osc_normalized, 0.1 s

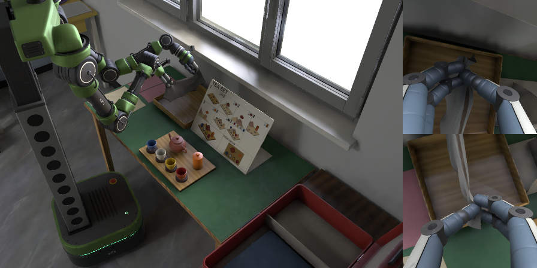R 560 81 186, 49 -9 -87, -2 -99 10, 0, tips 0 5 141, 12 13 146, -12 17 144. L 738 104 191, 50 -13 -86, 26 -92 30, 0, tips 0 -5 141, 12 -16 144, -12 -13 146. Base. Camera -21 -1434 1338, 33 64 -69, 89 -46 0

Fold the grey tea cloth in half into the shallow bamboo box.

[-0.002, -0.001, 0.001, 0.000, 0.000, 0.000, 1.00, 0.000, 0.000, 0.000, 0.000, 0.000, 0.000, 0.000, 0.000, 0.000, -0.002, -0.001, 0.002, 0.000, 0.000, 0.000, 1.00, 0.000, 0.000, 0.000, 0.000, 0.000, 0.000, 0.000, 0.000, 0.000, 0.000, 0.000, 0.000]
